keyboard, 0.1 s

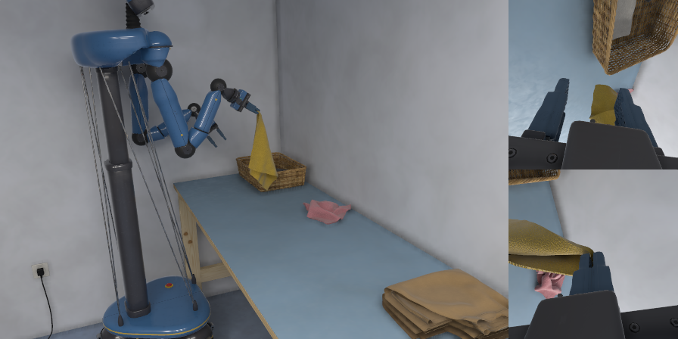R -6 322 2148, 75 58 32, 53 -81 23, 3. L -213 520 2399, 59 79 -17, 81 -57 14, 54. Base. Camera 788, -1 28 96, 100 5 0

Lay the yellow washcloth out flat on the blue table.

R> x2 L> d1 f5 s10 k2 l1 x3
